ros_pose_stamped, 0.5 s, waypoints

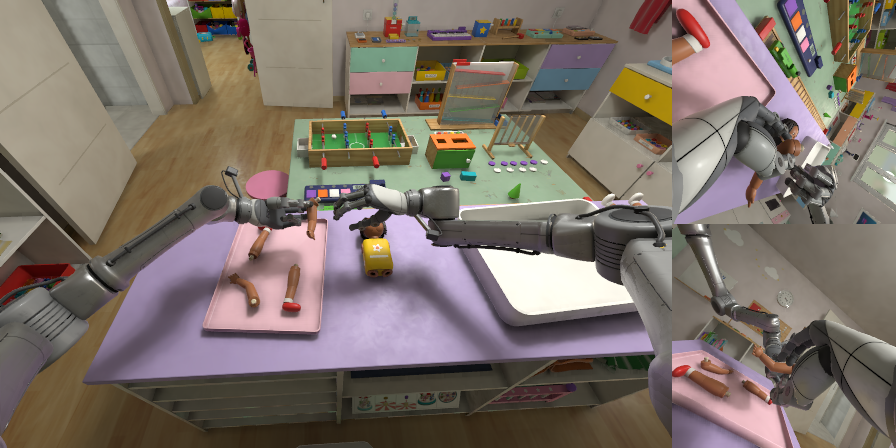R 628 -57 889, 3 78 -62, 3 62 78, 45, tips 14 20 134, 25 81 135, 7 82 135, -11 43 71. L 674 34 897, -7 -98 18, -42 19 89, 18, tips 16 -35 133, 25 -70 135, 6 -68 134, -11 -46 60. Base. Head -3 46. Camera 137 -5 1389, 69 -4 -72, -5 -100 0
right_pose: {position: {x: 0.6280, y: -0.0565, z: 0.8894}, orientation: {x: 0.019, y: 0.900, z: 0.435, w: 0.006}}
right_gripper: {position: 0.0452}
right_thumb: {thumb_x: 0.0136, thumb_y: 0.0201, thumb_z: 0.1338}
right_index: {index_x: 0.0255, index_y: 0.0814, index_z: 0.1354}
right_middle: {middle_x: 0.0070, middle_y: 0.0816, middle_z: 0.1349}
right_ring: {ring_x: -0.0111, ring_y: 0.0431, ring_z: 0.0710}
left_pose: {position: {x: 0.6744, y: 0.0339, z: 0.8967}, orientation: {x: 0.619, y: -0.162, z: 0.143, w: 0.755}}
left_gripper: {position: 0.0184}
left_thumb: {thumb_x: 0.0161, thumb_y: -0.0348, thumb_z: 0.1328}
left_index: {index_x: 0.0249, index_y: -0.0703, index_z: 0.1350}
left_middle: {middle_x: 0.0063, middle_y: -0.0685, middle_z: 0.1341}
left_ring: {ring_x: -0.0108, ring_y: -0.0463, ring_z: 0.0604}
base: {forward: 0.0000, left: 0.0000, turn_left: 0.000}
head: {pan: -0.052, tilt: 0.800}

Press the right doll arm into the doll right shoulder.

right_pose: {position: {x: 0.6160, y: -0.1235, z: 0.8648}, orientation: {x: 0.003, y: 0.993, z: 0.119, w: 0.002}}
right_gripper: {position: 0.0824}
right_thumb: {thumb_x: 0.0101, thumb_y: 0.0008, thumb_z: 0.1337}
right_index: {index_x: 0.0255, index_y: 0.1017, index_z: 0.1355}
right_middle: {middle_x: 0.0070, middle_y: 0.1017, middle_z: 0.1350}
right_ring: {ring_x: -0.0111, ring_y: 0.0431, ring_z: 0.0711}
left_pose: {position: {x: 0.6424, y: 0.0421, z: 0.8864}, orientation: {x: 0.698, y: -0.166, z: 0.052, w: 0.694}}
left_gripper: {position: 0.0043}
left_thumb: {thumb_x: 0.0161, thumb_y: -0.0628, thumb_z: 0.1207}
left_index: {index_x: 0.0234, index_y: -0.0536, index_z: 0.1296}
left_middle: {middle_x: 0.0058, middle_y: -0.0570, middle_z: 0.1284}
left_ring: {ring_x: -0.0107, ring_y: -0.0455, ring_z: 0.0608}
base: {forward: 0.0006, left: -0.0006, turn_left: -0.001}
